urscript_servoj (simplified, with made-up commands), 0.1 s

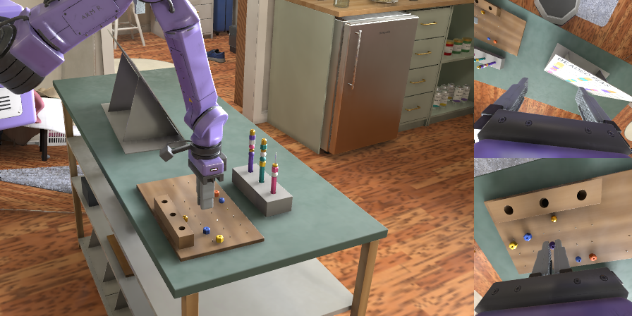R joints 134 24 -9 113 -26 -21 26, 443 -369 59, 0 0 -100, 25 97 0, 11. L joints 148 -1 36 73 9 -95 63, 562 43 402, 0 0 -100, 0 100 0, 94. Torso joints 802. Base. Camera -214 -1241 721, 58 68 -45, 77 -64 4
right: servoj([2.3466, 0.4233, -0.1512, 1.9792, -0.4607, -0.3667, 0.4607])
right: rq_move(225)
left: servoj([2.5750, -0.0124, 0.6223, 1.2681, 0.1630, -1.6505, 1.0998])
left: rq_move(0)
set_torso([0.802])
set_base([0.000, 0.000, 0.0000])

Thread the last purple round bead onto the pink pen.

right: servoj([2.4230, 0.4674, -0.1050, 1.8463, -0.3631, -0.6193, 0.4618])
right: rq_move(231)
left: servoj([2.5719, -0.0146, 0.6221, 1.2634, 0.1641, -1.6531, 1.1006])
